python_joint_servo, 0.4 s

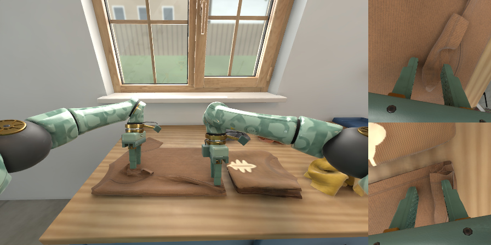R joints 120 20 -97 76 158 -124 8, 575 -108 809, -35 -1 -94, -94 -1 35, 34. L joints 124 16 -113 49 -104 131 -108, 639 186 813, -41 0 -91, -91 1 41, 34. Torso joints 103. Base. Head 0 26. Camera 280 0 1161, 90 0 -44, 0 -100 0
right.servo_j([2.096, 0.356, -1.695, 1.322, 2.751, -2.167, 0.146])
right.gripper.move(0.034)
left.servo_j([2.165, 0.282, -1.972, 0.853, -1.818, 2.289, -1.893])
left.gripper.move(0.034)
torso.move(0.103)
base.move(0.000, 0.000, 0.000)
head.move(-0.002, 0.450)

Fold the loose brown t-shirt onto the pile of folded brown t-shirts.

right.servo_j([2.096, 0.348, -1.652, 1.287, 2.635, -2.135, 0.103])
left.servo_j([2.183, 0.304, -1.915, 0.882, -1.840, 2.170, -1.803])
